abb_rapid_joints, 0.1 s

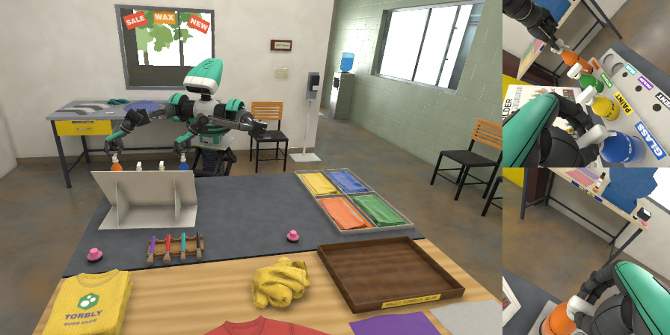R joints 93 20 -66 60 35 -101 91, 694 -204 231, 15 6 -99, 49 -87 2, 12, tips 15 34 123, 24 62 125, 6 61 124, -10 43 56, -22 42 51. L joints 92 47 -72 101 87 -67 -12, 541 91 218, 14 7 -99, -46 89 0, 12, tips 16 -34 123, 24 -61 125, 8 -61 124, -10 -43 56, -22 -42 51. Torso joints 243. Base. Camera 1805 821 806, -88 -25 -41, -29 96 4
T_ROB_R: MoveAbsJ [92.7,20.5,-65.8,60.3,34.9,-100.5,90.5], vmax, fine, tool0;
T_ROB_R: g_MoveTo 12.1;
T_ROB_R: Set_thumb [15.4,34.2,123.0];
T_ROB_R: Set_index [23.6,61.6,124.6];
T_ROB_R: Set_middle [5.9,61.0,124.1];
T_ROB_R: Set_ring [-10.0,43.2,55.6];
T_ROB_R: Set_little [-21.8,41.6,50.8];
T_ROB_L: MoveAbsJ [91.9,46.8,-71.7,101.2,87.3,-66.9,-11.5], vmax, fine, tool0;
T_ROB_L: g_MoveTo 12.0;
T_ROB_L: Set_thumb [16.3,-34.1,123.2];
T_ROB_L: Set_index [24.1,-61.1,124.5];
T_ROB_L: Set_middle [7.7,-61.3,124.3];
T_ROB_L: Set_ring [-10.0,-43.3,55.7];
T_ROB_L: Set_little [-22.0,-42.1,51.0];
Set_torso [242.8];
Set_base [0.0,0.0,0.0];

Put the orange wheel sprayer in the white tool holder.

T_ROB_R: MoveAbsJ [92.7,20.6,-65.8,60.6,34.9,-100.7,90.6], vmax, fine, tool0;
T_ROB_R: g_MoveTo 0.0;
T_ROB_R: Set_thumb [16.9,61.2,111.0];
T_ROB_R: Set_index [21.0,48.7,120.0];
T_ROB_R: Set_middle [5.2,45.4,116.5];
T_ROB_R: Set_ring [-10.2,43.5,55.3];
T_ROB_R: Set_little [-21.3,41.6,50.8];
T_ROB_L: MoveAbsJ [91.7,46.9,-71.8,101.4,87.2,-66.7,-11.5], vmax, fine, tool0;
T_ROB_L: g_MoveTo 0.0;
T_ROB_L: Set_thumb [19.4,-61.9,110.4];
T_ROB_L: Set_index [21.7,-47.9,119.5];
T_ROB_L: Set_middle [5.9,-46.7,116.7];
T_ROB_L: Set_ring [-10.0,-43.5,55.4];
T_ROB_L: Set_little [-21.6,-42.1,51.1];
